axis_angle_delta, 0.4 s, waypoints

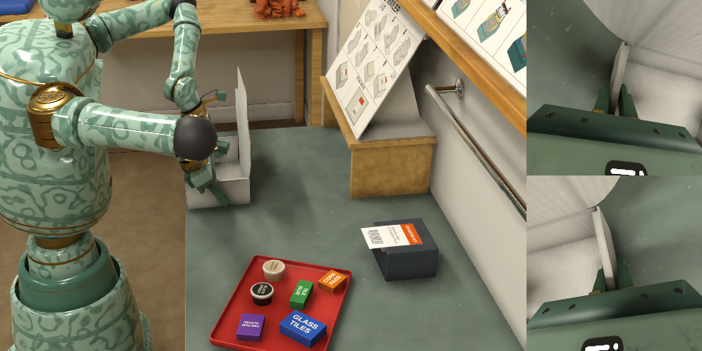R 438 -128 20, 49 0 -87, -2 -100 -2, 13. L 444 100 36, 41 -2 -91, 0 -100 2, 16. Base. Camera 337 -1616 933, 12 86 -50, 99 -15 -3

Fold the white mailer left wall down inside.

right position: 0.2 -0.3 -1.0; rotation: 0.03 -0.99 0.17 1.2
left position: 0.4 0.7 -0.8; rotation: 0.14 -0.99 0.04 7.1; gripper: 0.7
base: 0.0 0.0 0.0
